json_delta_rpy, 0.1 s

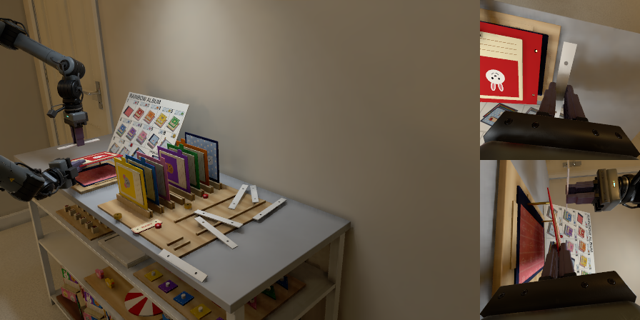R 339 5 81, 86 51 -2, -5 12 99, 5. L 408 168 114, 1 0 -100, 0 100 0, 19. Base. Camera -167 -1313 555, 66 67 -34, 71 -71 -1

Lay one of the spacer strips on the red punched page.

{"right": {"position": {"x": 0.0, "y": 0.1, "z": -1.4}, "grip": 0.00}, "left": {"grip": 0.15}}
